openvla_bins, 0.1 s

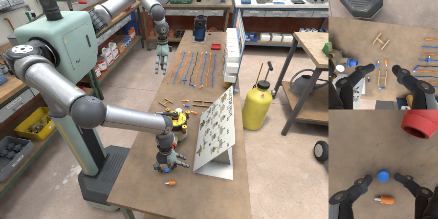R 13 296 930, 5 75 66, 96 -21 17, 41, tips 0 -30 145, 23 102 129, 0 29 147, -23 103 129. L -1 -274 1180, 5 75 65, 21 -65 73, 33, tips 0 26 145, 23 -102 129, 0 -24 147, -23 -102 129. Base. Camera 857, -5 -76 -65

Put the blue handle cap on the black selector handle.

128 129 129 128 128 128 84 128 128 128 128 128 128 128 128 128 128 128 128 128 128 128 128 128 128 66 128 128 128 128 128 128 128 128 128 128 128 128 128 128 128
